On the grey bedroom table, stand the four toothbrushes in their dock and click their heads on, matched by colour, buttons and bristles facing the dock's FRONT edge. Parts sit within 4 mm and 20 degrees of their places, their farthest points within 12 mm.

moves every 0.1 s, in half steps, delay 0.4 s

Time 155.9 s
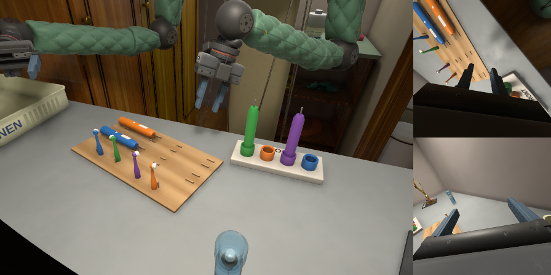C535 R397550367538513408407500462110e458560513 L500579394472594479593532520037e616563474

L450506509531484514500
L449508507531484514500
L449508507532482515500
L449510507532482515500
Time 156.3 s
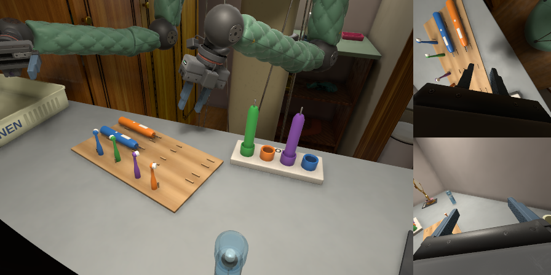C535 R397550367538513408407500462110e458560513 L489580395463593497585535539037e600565477

L451512506532484515500
L453512506532484515500e446496500
L453514506532482515500e475498480
L457518504531484514500e494502468
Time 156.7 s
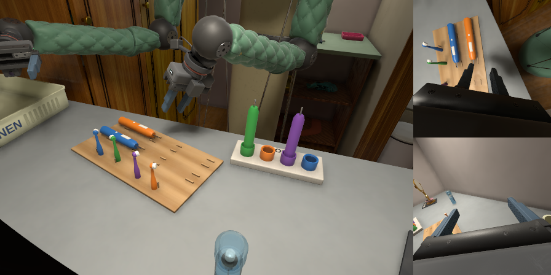C535 R397550367538513408407500462110e458560513 L478582397453587513575532557037e584565482

L462522502529484514500e496502469
L467524502524486512500e486500482
L475522503518490508500
L486512503
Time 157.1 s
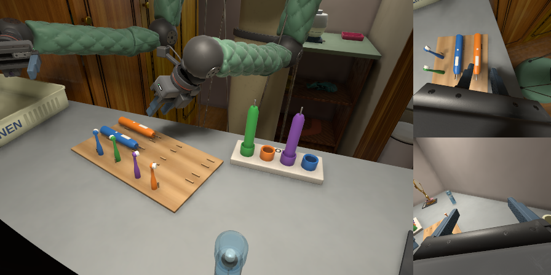C535 R397550367538513408407500462110e458560513 L467585398442577526564524573037e575565483

L496502501
hold
L504498500501500502500
hold
